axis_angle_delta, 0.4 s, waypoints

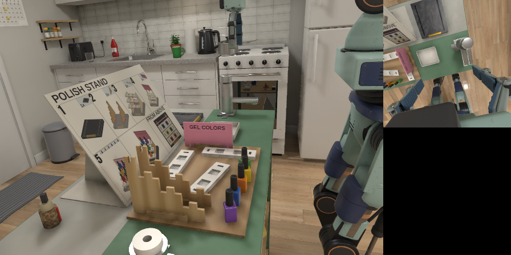R 425 -97 293, 0 0 -100, 0 -100 0, 135. Base. Camera 271 905 376, 31 -88 -35, -95 -30 -8

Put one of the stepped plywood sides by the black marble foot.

position: 1.2 8.9 -1.4; gripper: 7.2
base: 0.0 0.0 0.0
